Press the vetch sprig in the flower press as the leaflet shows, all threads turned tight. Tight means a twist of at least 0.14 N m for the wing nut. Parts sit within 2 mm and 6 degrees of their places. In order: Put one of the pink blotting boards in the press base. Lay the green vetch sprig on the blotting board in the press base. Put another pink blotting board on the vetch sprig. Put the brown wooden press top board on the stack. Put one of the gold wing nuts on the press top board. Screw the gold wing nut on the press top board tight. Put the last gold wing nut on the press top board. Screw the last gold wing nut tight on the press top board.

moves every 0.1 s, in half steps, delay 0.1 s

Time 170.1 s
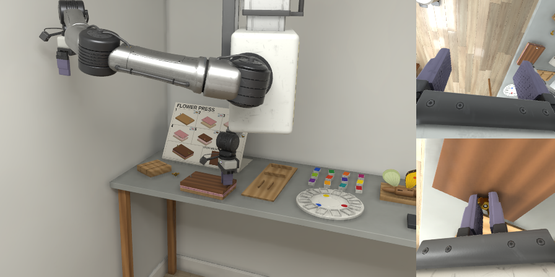C517 R523676667500600500475500597013e563579717 L396550597497600507539495592094e434525524

R500516500500552500500e523518484
R500516500500550500500
R500516500500542500500
R500516500500532500500
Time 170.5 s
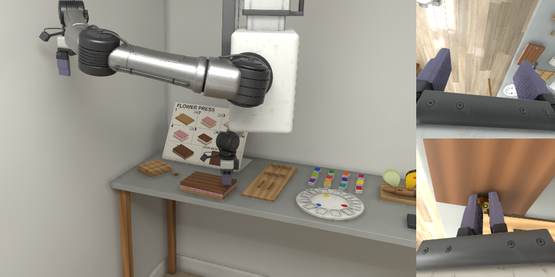C517 R523676667500600500510500600013e567581715 L396550597497600507539495592094e434525524

R500516500500524500500
R499516502500520500500
R499516502502516501500
R499516502502510501500
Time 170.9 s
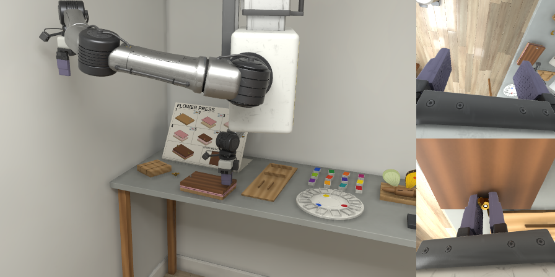C517 R523676667500600499529500596013e569581714 L396550597497600507539495592094e434525524

hold
R499516502500502500500
hold
hold
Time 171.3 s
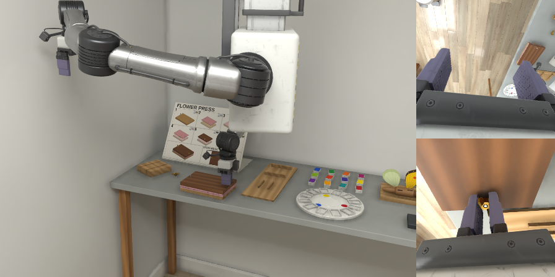C517 R523676667500600500533500594013e569581714 L396550597497600507539495592094e434525524

R499516502500516500500
R499516502502530501500
R499516502502532501500
R499516502500528500500e521518483
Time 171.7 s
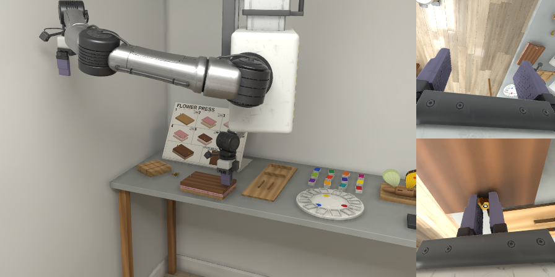C517 R523676667500600500545500589013e570582713 L396550597497600507539495592094e434525524

R499516502500532500500
R499516502500538500500
R499516502500542500500
R499516502503544499500
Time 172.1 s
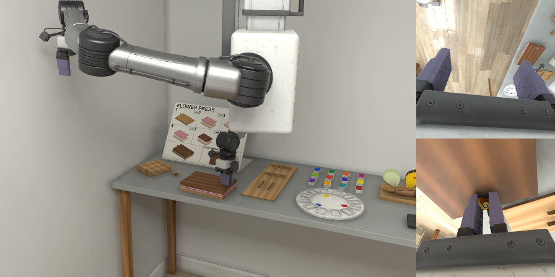C517 R523676667500600499566500575013e574584711 L396550597497600507539495592094e434525524

R499516502503540499500
R499516502500536500500
R499516502500530500500e524520476
R501516503500524500500
